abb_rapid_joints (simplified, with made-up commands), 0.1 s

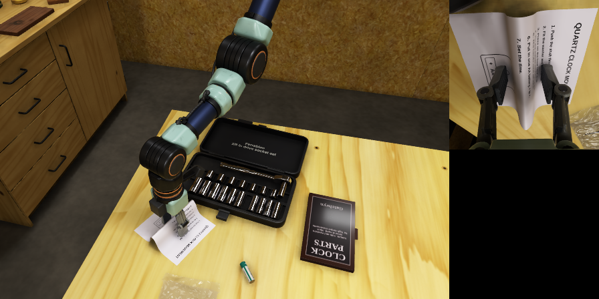R joints 20 35 46 0 -81 5, 495 -184 928, 0 0 -100, 42 91 0, 44. Torso joints 472. Base. Camera 944 52 1657, -70 -17 -69, -23 97 0
MoveAbsJ [20.4,35.0,46.2,-0.1,-81.0,4.7], v10, fine, tool0;
g_MoveTo 44.0;
Set_torso [471.6];
Set_base [0.0,0.0,0.0];

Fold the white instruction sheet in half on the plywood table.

MoveAbsJ [20.4,34.5,48.1,-0.1,-82.5,4.7], v80, fine, tool0;
Set_base [-0.1,0.2,0.0];
